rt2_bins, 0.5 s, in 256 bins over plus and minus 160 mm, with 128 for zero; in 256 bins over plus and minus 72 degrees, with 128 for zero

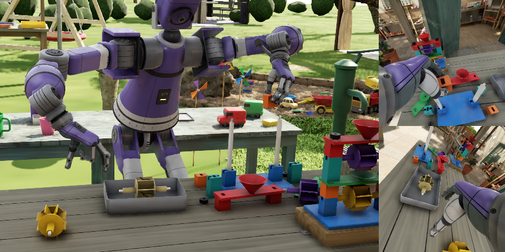R 513 -456 145, -5 3 -100, 50 87 0, 93, tips 15 -8 124, 24 101 125, 6 100 126, -10 40 67. L 517 175 306, 1 -41 -91, -100 -3 0, 25, tips 14 -27 124, 24 -66 125, 6 -67 125, -10 -43 55. Base. Camera 1962 -885 665, -86 45 -25, 45 89 4

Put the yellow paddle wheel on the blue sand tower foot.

0 128 128 128 128 128 128 7 128 128 128 128 128 128 128 128 128 128 128 128 128 128 128 128 128 128 229 128 128 128 128 128 128 128 128 128 128 128 128 137 60 134
